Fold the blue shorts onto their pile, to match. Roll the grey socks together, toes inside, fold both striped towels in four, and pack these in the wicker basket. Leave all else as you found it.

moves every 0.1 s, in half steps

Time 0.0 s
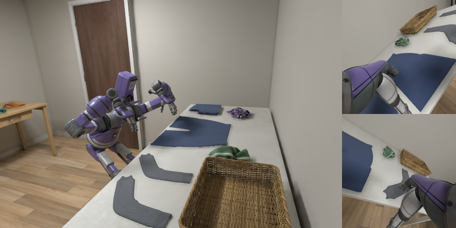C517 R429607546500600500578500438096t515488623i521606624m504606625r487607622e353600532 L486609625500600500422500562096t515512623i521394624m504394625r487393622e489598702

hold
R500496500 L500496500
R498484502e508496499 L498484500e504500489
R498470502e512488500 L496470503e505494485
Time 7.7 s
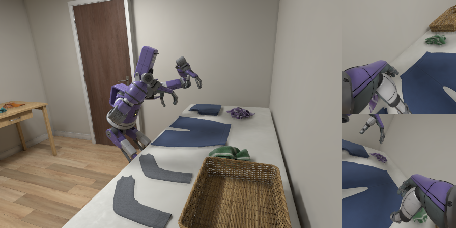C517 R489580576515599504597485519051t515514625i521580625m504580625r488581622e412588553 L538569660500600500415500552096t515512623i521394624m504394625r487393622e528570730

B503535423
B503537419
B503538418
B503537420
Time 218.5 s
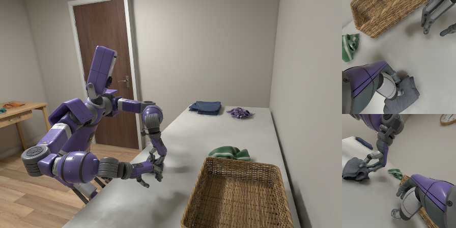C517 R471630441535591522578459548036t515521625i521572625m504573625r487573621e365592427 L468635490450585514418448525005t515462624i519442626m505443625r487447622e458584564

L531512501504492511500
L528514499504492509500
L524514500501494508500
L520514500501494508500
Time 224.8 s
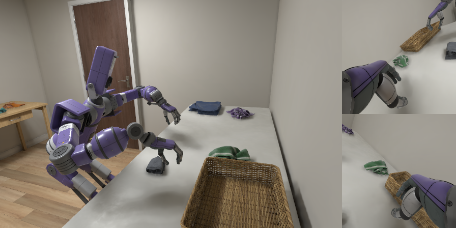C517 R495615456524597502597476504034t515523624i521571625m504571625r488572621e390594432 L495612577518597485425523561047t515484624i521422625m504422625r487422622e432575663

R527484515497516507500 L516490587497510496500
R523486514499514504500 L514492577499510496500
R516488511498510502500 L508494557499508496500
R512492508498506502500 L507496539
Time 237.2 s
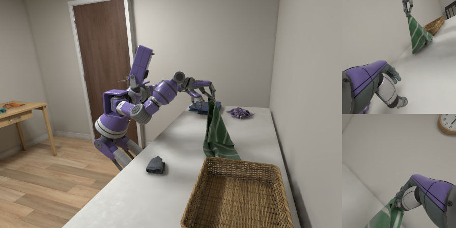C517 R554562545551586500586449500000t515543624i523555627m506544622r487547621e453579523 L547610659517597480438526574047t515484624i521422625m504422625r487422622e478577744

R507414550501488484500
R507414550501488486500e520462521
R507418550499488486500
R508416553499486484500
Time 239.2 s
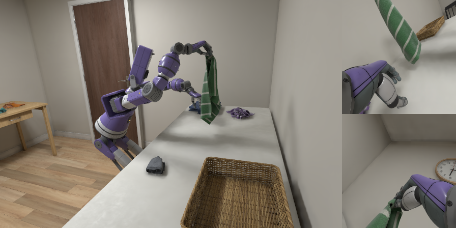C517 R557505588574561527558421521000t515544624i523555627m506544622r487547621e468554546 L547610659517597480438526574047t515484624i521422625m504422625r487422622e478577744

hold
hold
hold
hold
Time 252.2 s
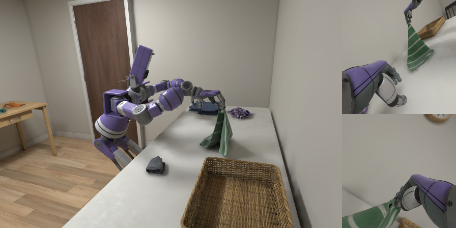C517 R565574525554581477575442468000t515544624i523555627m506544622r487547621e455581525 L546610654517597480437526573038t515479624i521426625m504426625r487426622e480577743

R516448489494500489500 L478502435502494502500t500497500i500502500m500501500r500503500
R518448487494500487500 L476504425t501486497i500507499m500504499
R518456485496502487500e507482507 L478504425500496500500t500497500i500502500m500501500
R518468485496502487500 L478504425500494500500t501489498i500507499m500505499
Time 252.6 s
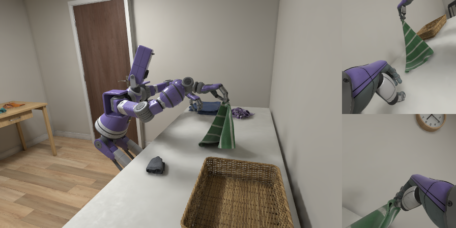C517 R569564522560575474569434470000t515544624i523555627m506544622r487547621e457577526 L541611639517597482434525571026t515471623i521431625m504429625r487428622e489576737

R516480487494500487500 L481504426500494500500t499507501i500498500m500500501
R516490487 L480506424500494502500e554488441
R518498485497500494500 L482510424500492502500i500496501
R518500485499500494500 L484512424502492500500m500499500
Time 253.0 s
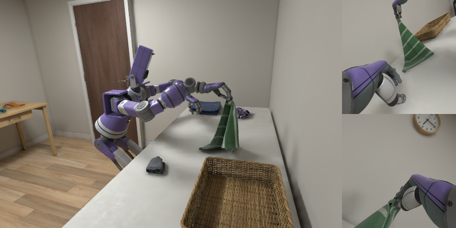C517 R573562519564571472565430472000t516544624i523555627m506544622r487547621e458577528 L537613624517597483430524568032t515477624i521429625m504430626r487428622e500574725

R515504483499500494500 L486518425500492500500
R515504483 L489518427500492502500
R516502485497500496500 L489520427500492502500
R514502487497500496500 L488520425502492500500e538504420
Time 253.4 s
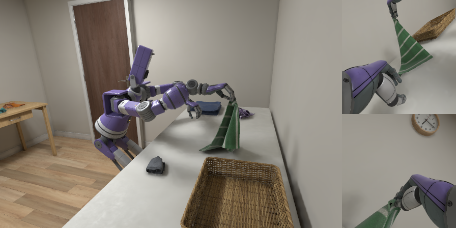C517 R576562516567569471563428473000t516544624i523555627m506544622r487547621e460577529 L535617608517597485426522564033t514477624i521429626m504429625r487428622e509576710

R512506488 L489520427502492500500e532500419
R512510488500500498500 L489520427500490500500e527506414
R512516490 L491522426500490502500e522512411
R513524492 L491526426500488502500e517512414
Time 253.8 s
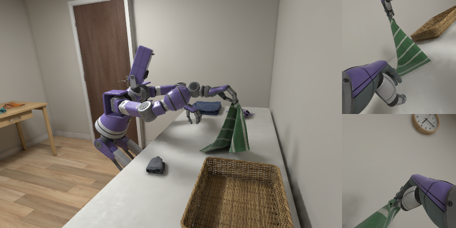C517 R579565513567568471563427473000t516544624i523555627m506544622r487547621e461578530 L533621593517598487422521559033t514477624i521429626m504429625r487428622e515577692

R511526492 L491522428500490500500e511510415
R509526492 L492522434500490500500e506510422
R507530493 L494522444500492500500
R505516495 L496512456500494500500
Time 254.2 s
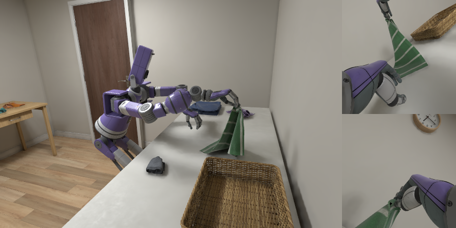C517 R581570512567568471563427473000t516544624i523555627m506544622r487547621e462580531 L532626580517598488418521553033t514477624i521429626m504429625r487428622e517579676

R504516497 L495510470500496500500
L497504484
hold
hold
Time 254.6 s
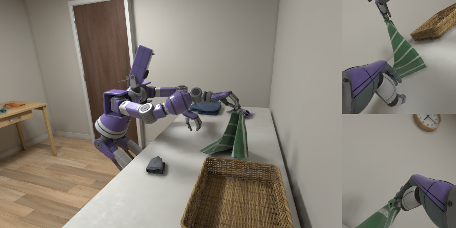C517 R581572511567568471563427473000t516544624i523555627m506544622r487547621e462581531 L531626577517598489417521552033t514477624i521429626m504429625r487428622e517580671

hold
hold
hold
hold
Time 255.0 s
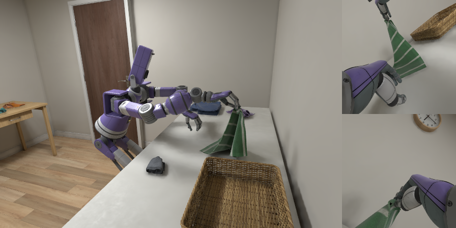C517 R581572511567568471563427473000t516544624i523555627m506544622r487547621e462581531 L531626577517598489417521552033t514477624i521429626m504429625r487428622e517580671

hold
R500500500
hold
hold
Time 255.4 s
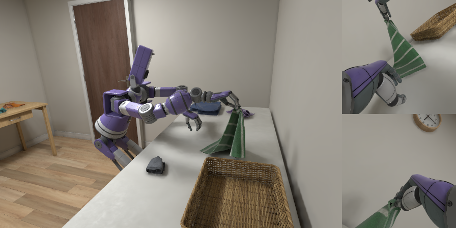C517 R581572511567568471563427473000t516544624i523555627m506544622r487547621e462581531 L531626577517598489417521552033t514477624i521429626m504429625r487428622e517580671

hold
hold
hold
hold
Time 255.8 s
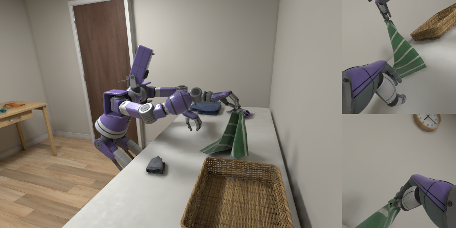C517 R581572511567568471563427473000t516544624i523555627m506544622r487547621e462581531 L531626577517598489417521552033t514477624i521429626m504429625r487428622e517580671

hold
hold
hold
hold
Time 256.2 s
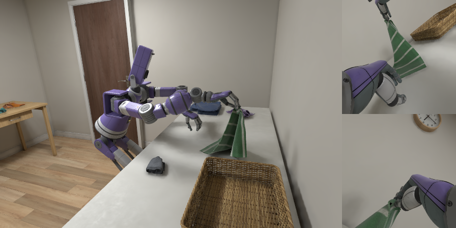C517 R581572512567568471563427473000t516544624i523555627m506544622r487547621e462581531 L531626578517598489417521552033t514477624i521429626m504429625r487428622e517580671

hold
hold
hold
hold
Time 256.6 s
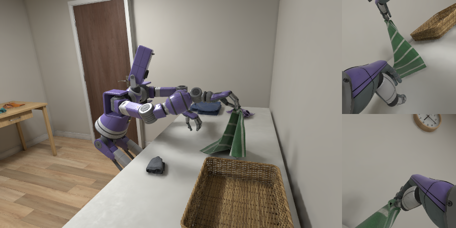C517 R581572512567568471563427473000t516544624i523555627m506544622r487547621e462581531 L531626577517598489417521552033t514477624i521429626m504429625r487428622e517580671

hold
hold
hold
hold
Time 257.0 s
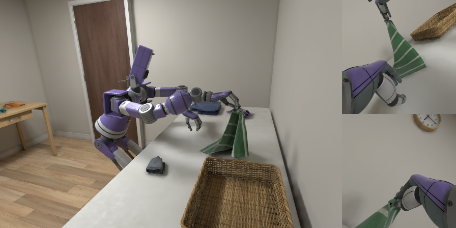C517 R581572511567568471563427473000t516544624i523555627m506544622r487547621e462581531 L531626577517598489417521552033t514477624i521429626m504429625r487428622e517580671

hold
hold
hold
hold
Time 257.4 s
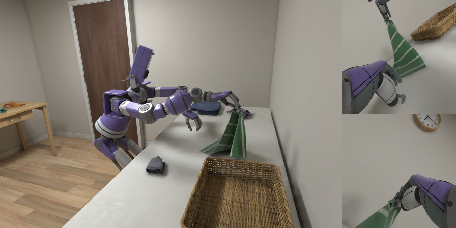C517 R581572511567568471563427473000t516544624i523555627m506544622r487547621e462581531 L531626577517598489417521552033t514477624i521429626m504429625r487428622e517580671

hold
hold
hold
hold
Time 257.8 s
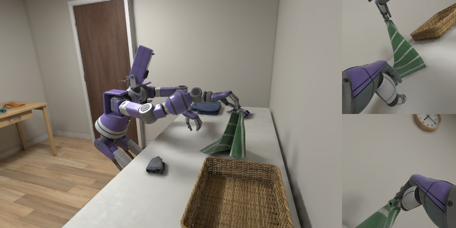C517 R581572511567568471563427473000t516544624i523555627m506544622r487547621e462581531 L531626577517598489417521552033t514477624i521429626m504429625r487428622e517580671

hold
hold
hold
hold
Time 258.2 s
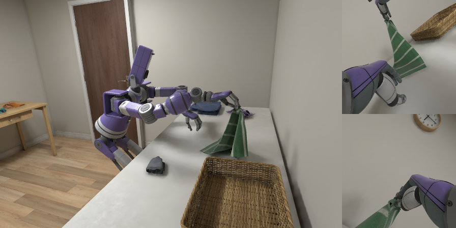C517 R581572511567568471563427473000t516544624i523555627m506544622r487547621e462581531 L531626577517598489417521552033t514477624i521429626m504429625r487428622e517580671

hold
hold
hold
R500500502 B500499500
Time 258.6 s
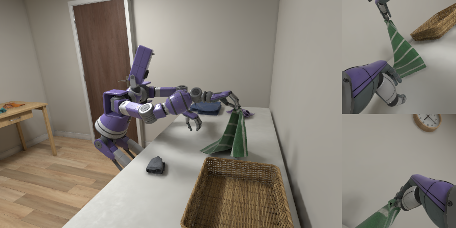C517 R581572511567568471563427473000t516544624i523555627m506544622r487547621e462581531 L531626577517598489417521552033t514477624i521429626m504429625r487428622e517580671

R501500508 B500497500
R504500511 B500495500
R504500513 B501493500
R505500517 B501491500
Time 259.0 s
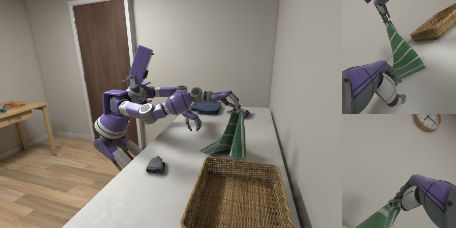C517 R581571512567568471563427473000t516544624i523555627m506544622r487547621e462582530 L531626575517598489417521552033t514477624i521429626m504429625r487428622e516580669

R506500523 B501489499
R508500523 B501487499
R509498527 L500500500 B501486499
R510500531 B501485500
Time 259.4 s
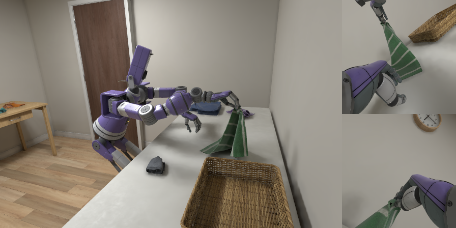C517 R581572512567568471563427473000t516544624i523555627m506544622r487547621e463582527 L529626570517598489418521553033t514477624i521429626m504429625r487428622e515580664

R510500533 B501484500
R510500533e510498512 B501483500
R510500533e508492511 B501484499
R510498535e508496513 B501484499
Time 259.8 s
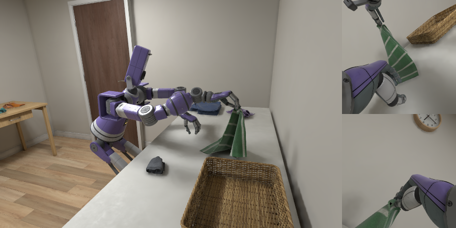C517 R581572512567568471562427473000t516544624i523555627m506544622r487547621e463582523 L527626563517598489418521553033t514477624i521429626m504429625r487428622e513580657

R510498535 B501484499
R510502535500498500500 B501484500
R507500529 B501485500
R507500529 B501486499
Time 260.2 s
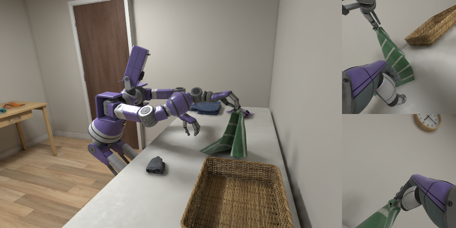C517 R581572512567568471563427473000t516544624i523555627m506544622r487547621e463582520 L525627557517598489418521553033t514477624i521429626m504429625r487428622e511580651

R509500527 B501487499
R508500521 B501489499
R505500517 B501491500
R503498516 B500493500
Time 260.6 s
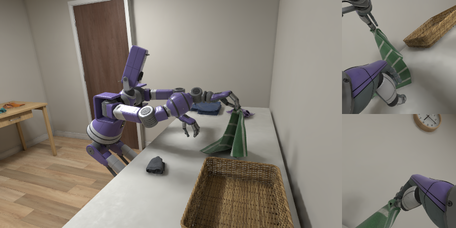C517 R581572512567568471563427473000t516544624i523555627m506544622r487547621e464582518 L524626552517598489418521553033t514477624i521429626m504429625r487428622e510580646

R502500512 B500495500
R501500506 B500497500
hold
hold
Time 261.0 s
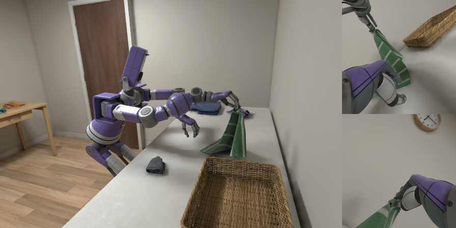C517 R581572512567568471563427473000t516544624i523555627m506544622r487547621e464582517 L524627551517598489418521553033t514477624i521429626m504429625r487428622e510580645

hold
hold
hold
hold
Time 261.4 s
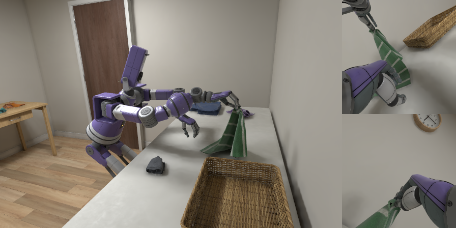C517 R581572512567568471563427473000t516544624i523555627m506544622r487547621e464582517 L524626551517598489418521553033t514477624i521429626m504429625r487428622e510580645

hold
hold
hold
hold
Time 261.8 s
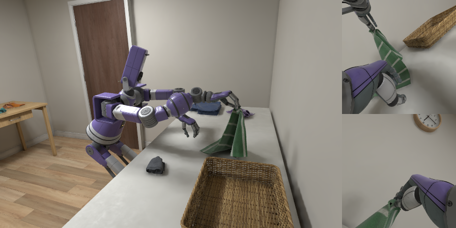C517 R581572512567568471563427473000t516544624i523555627m506544622r487547621e464582517 L524626551517598489418521553033t514477624i521429626m504429625r487428622e510580645

hold
hold
hold
hold
hold
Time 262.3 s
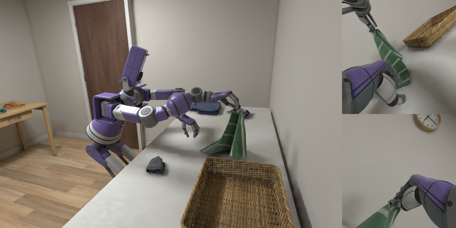C517 R581572512567568471563427473000t516544624i523555627m506544622r487547621e464582517 L524626551517598489418521553033t514477624i521429626m504429625r487428622e510580645

hold
hold
L505500493500494500500t501503500i500498500m500497500r500497500
L508500488500488502500i500497500
R500502500 L515504479500480502500
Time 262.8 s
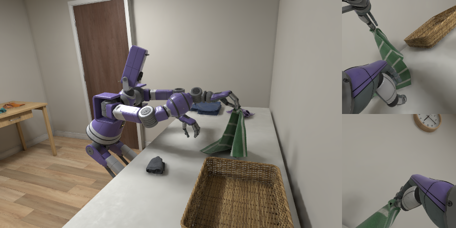C517 R581572512567568471563427473000t516544624i523555627m506544622r487547621e464582517 L524627550517598489415520549037t515479624i521427626m504427625r487426622e509580642

R498504500 L518506474500476502500
R498504500 L520508474502472502500
R498504500 L520508476502472502500
R498506500 L522510478500472502500
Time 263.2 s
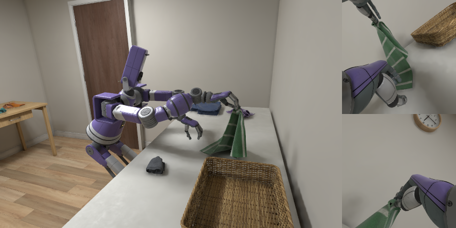C517 R581572512567568471563427473000t516544624i523555627m506544622r487547621e463583517 L528628545517598494407518533039t515480624i521426626m504426625r487425622e508582632

R498506500 L523514480500472502500
R498506500 L523516482500472502500e485504448
R498506500500500502500 L521518482501472504500
R496508501 L523520484501472506500
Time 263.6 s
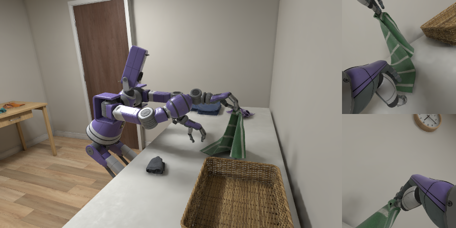C517 R581574512567568471563427473000t516544624i523555627m506544622r487547621e463584516 L533631541516599498402516513039t515480624i521426626m504426625r487425622e504583622

R496508503502500502500 L523526484501474508500
R496512503 L522532488501476506500
R496512503500500502500 L519536491499476506500
R496510503 L513538496499484504500
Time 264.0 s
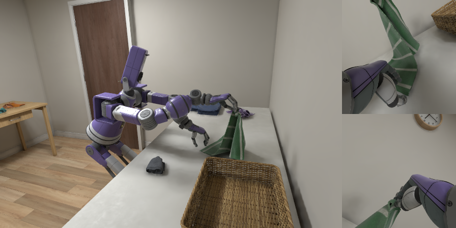C517 R580576513566569472564428473000t516544624i523555627m506544622r487547621e463585516 L537638539510599501401510495039t515480624i521426626m504426625r487425622e500587613

R496508503 L508536497
R496506503 L504530499500498502500
R498504500 L502520500
L502512500
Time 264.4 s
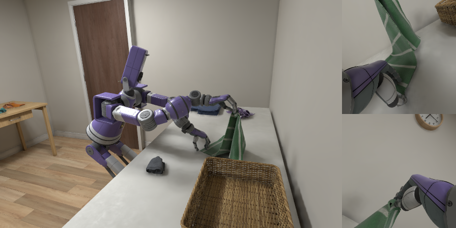C517 R579577513566569472564428473000t516544624i523555627m506544622r487547621e462586515 L539644538508600501401509492039t515480624i521426626m504426625r487425622e498590611

hold
L500500500
hold
Lt500501501
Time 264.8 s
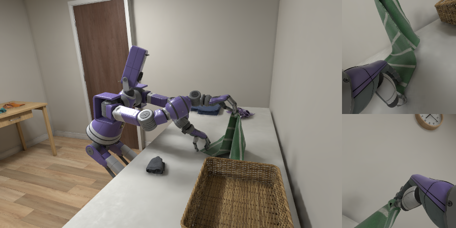C517 R579577513566569472564428473000t516544624i523555627m506544622r487547621e462586515 L539644538509600501401509492039t515480624i521426626m504426625r487425622e498591611

hold
Lt499500501i500501500m500501500r500501500
L500502500t500495500i500506500m500505500r500505500
L502504500t500494500
Lt500493500i500506500m500505500r500505500
L504504501t500494500i500506500m500505500r500505500
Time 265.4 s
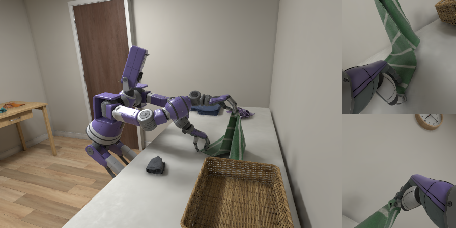C517 R579577513566569472564428473000t516544624i523555627m506544622r487547621e462586515 L539644538508600501401508492030t515476625i521432626m504431625r487430622e498591611

Lt500494500i500506500m500505500r500505500
L504504501t500493500i500506500m500505500r500505500
L504504501i500506500m500506500r500505500
L504502501t500493500i500507500m500506500r500505500
